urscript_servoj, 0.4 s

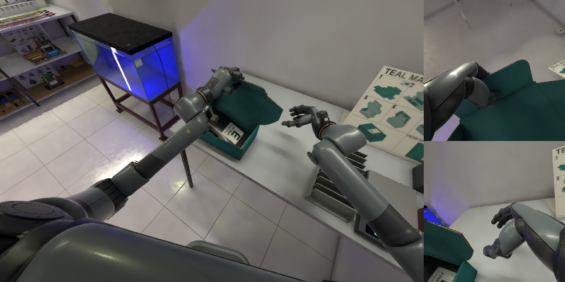R joints 14 47 -28 110 21 -36 94, 647 -174 925, 37 71 -59, 90 -43 5, 58, tips 17 10 123, 27 84 125, 6 84 125, -16 84 121. L joints 19 26 -28 102 2 -3 36, 668 44 1033, 70 -57 -43, -40 19 -90, 0, tips 17 -42 121, 24 -56 123, 6 -55 122, -13 -54 121. Torso joints 631. Base. Camera 123 17 1379, 59 14 -79, 23 -97 0
servoj([0.2365, 0.8224, -0.4844, 1.9211, 0.3738, -0.6275, 1.6374]) # right
rq_move(101) # right
set_thumb([0.017, 0.010, 0.123]) # right
set_index([0.027, 0.084, 0.125]) # right
set_middle([0.006, 0.084, 0.125]) # right
set_ring([-0.016, 0.084, 0.121]) # right
servoj([0.3348, 0.4584, -0.4911, 1.7746, 0.0426, -0.0567, 0.6269]) # left
rq_move(255) # left
set_thumb([0.017, -0.042, 0.121]) # left
set_index([0.024, -0.056, 0.123]) # left
set_middle([0.006, -0.055, 0.122]) # left
set_ring([-0.013, -0.054, 0.121]) # left
set_torso([0.631])
set_base([0.000, 0.000, 0.0000])

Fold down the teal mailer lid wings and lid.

servoj([0.2353, 0.8229, -0.4840, 1.9222, 0.3733, -0.6271, 1.6376]) # right
set_thumb([0.016, 0.010, 0.123]) # right
servoj([0.3351, 0.4606, -0.4910, 1.7798, 0.0419, -0.0581, 0.6275]) # left
set_thumb([0.022, -0.070, 0.105]) # left
set_index([0.022, -0.035, 0.113]) # left
set_middle([0.006, -0.048, 0.119]) # left
set_ring([-0.013, -0.051, 0.120]) # left
set_base([0.000, 0.000, -0.0003])
